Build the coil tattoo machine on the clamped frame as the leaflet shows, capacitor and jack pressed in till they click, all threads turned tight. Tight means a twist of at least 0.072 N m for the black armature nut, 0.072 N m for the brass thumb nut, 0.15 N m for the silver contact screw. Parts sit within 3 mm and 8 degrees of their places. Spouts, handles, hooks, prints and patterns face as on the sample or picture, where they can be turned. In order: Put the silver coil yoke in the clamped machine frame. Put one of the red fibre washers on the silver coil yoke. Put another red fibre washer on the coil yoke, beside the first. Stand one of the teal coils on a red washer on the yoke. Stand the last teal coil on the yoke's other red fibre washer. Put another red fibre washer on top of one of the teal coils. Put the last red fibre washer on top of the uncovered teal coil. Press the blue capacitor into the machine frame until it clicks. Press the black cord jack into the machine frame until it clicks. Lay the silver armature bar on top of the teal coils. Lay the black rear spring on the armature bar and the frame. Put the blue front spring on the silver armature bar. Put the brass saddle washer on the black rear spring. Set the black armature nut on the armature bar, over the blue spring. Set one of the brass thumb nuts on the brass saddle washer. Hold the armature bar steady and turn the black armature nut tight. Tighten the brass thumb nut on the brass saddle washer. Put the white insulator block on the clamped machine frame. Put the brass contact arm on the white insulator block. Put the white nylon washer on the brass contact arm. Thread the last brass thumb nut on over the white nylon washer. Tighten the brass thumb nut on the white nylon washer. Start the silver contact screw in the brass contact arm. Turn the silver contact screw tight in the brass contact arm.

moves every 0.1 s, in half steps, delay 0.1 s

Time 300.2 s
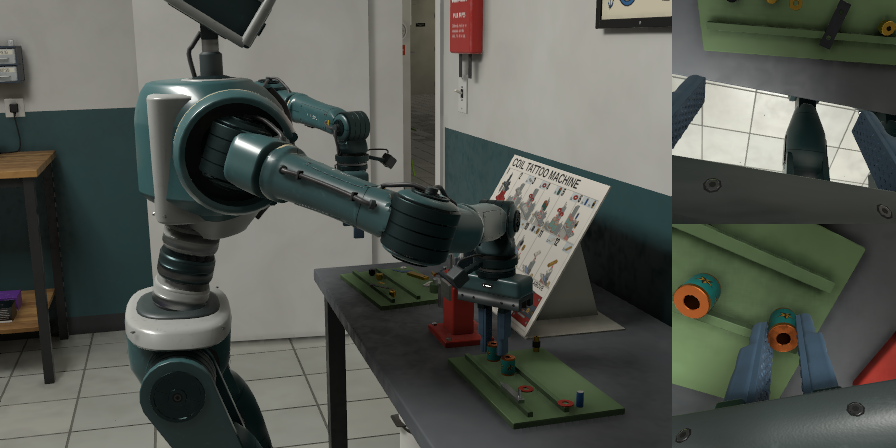C512 R562623574501600501423500564019e525557509 L506600683500600500519501402110e458534740

R489420537500488500500
R480406558500480500500
R478400570498476500500
R476400571498476500500
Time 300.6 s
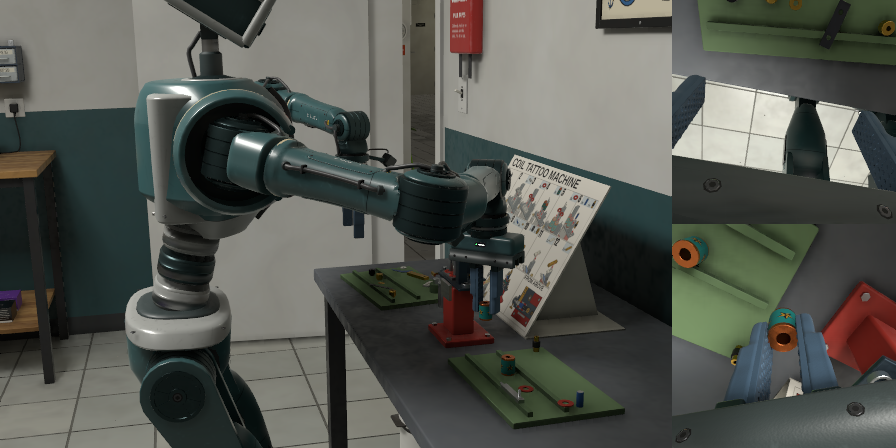C512 R559607582501600501417501556019e528552512 L506600683500600500519501402110e458534740

R476400573500478502500
R476404575500478502500
R472418585500472500500
R471440593500466500500
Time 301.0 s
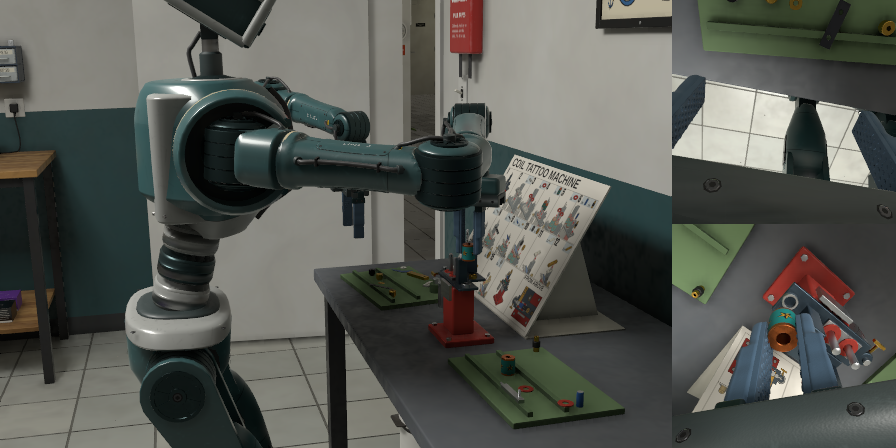C512 R554587598501600500409501541019e535544524 L506600683500600501519501402110e458534740

R475488579500472500500
R480530560500480500500
R488548531502490500500
R496540512502496500500
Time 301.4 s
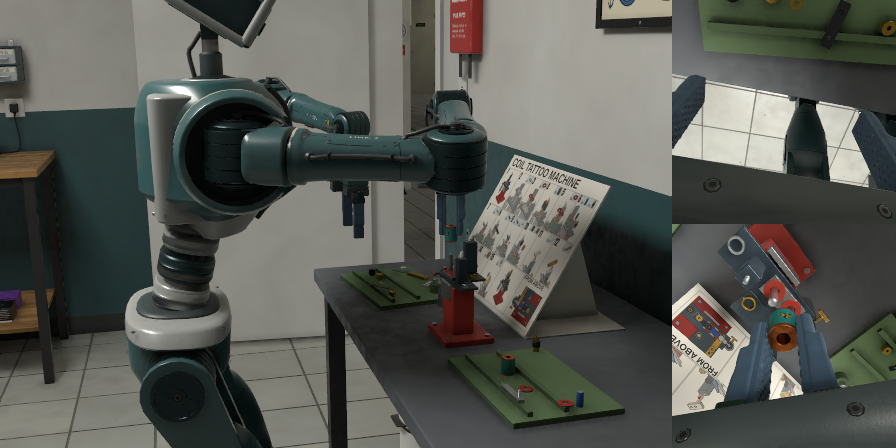C512 R549586614501600500403501524019e540541540 L506600683500600500519501402110e458534740

R500524500
hold
hold
hold
R505500511504496501500
